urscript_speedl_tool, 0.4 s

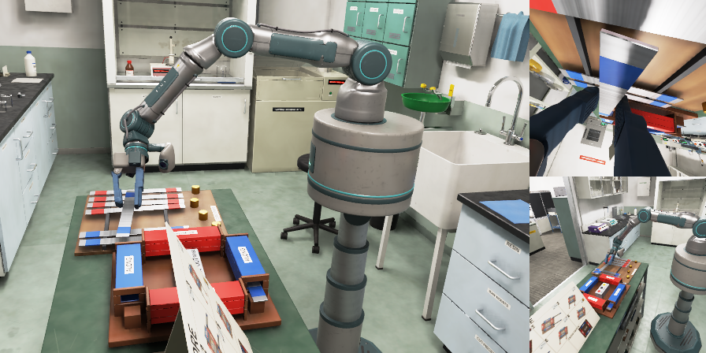R -319 529 1159, 13 67 -73, 98 0 18, 29. Base. Camera 1492, 2 35 94, 100 -6 0

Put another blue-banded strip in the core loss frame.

speedl(in_tool([0.003, -0.002, 0.055, -0.15, -0.01, -0.11]), a=5)
rq_move(255)
set_base([0.000, 0.000, 0.000])
